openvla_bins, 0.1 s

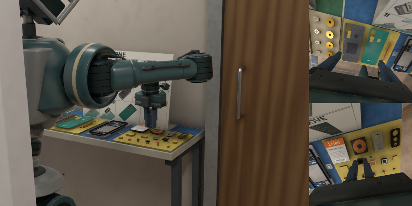R -14 80 1596, 1 97 24, 87 11 -48, 17. L -390 -27 1758, 1 97 26, 87 12 -47, 110. Base. Camera 527, -1 -97 -25

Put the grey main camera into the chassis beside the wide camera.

116 125 140 128 128 128 34 128 128 128 128 128 128 255 128 128 128
